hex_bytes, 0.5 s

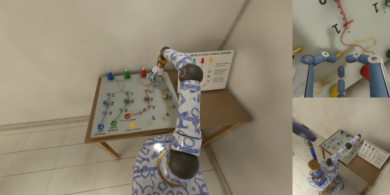R 59 601 653, -28 96 -5, -63 -15 76, 26, tips 0 -21 133, 18 10 133, -18 10 132. Base. Head -6 51. Camera 1426, 0 78 62, 100 0 0

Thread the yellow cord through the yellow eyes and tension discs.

7977B97CA845746B9BE778008428007B67D47F98437E57FB800800800800800
